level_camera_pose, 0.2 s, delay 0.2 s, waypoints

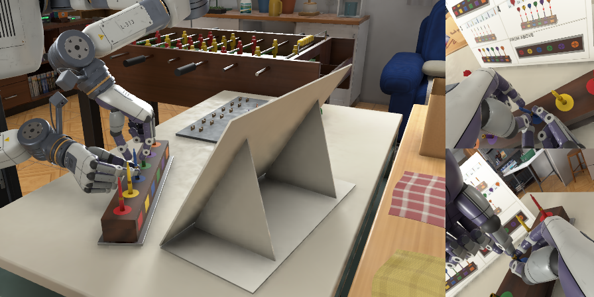R -180 375 764, 94 28 18, 18 0 -98, 0, tips 15 37 124, 16 56 125, 7 44 64, -10 42 57, -22 41 52. L -174 341 767, -1 100 -1, -100 -1 -3, 4, tips 15 -33 124, 16 -60 125, 6 -44 74, -10 -40 66, -22 -39 59. Base. Camera 448, 0 40 92, 100 0 0
R455594441594528518518500402000t500500500i500500500m500500500r500500500l500500500 L456585442499600499400499497004t500500500i500500500m500500500r500500500l500500500 B500500500

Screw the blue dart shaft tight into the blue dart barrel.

R455594441595528518518500402000t501508497i501494499l501499501 L456585442500600500412500453005i500501500
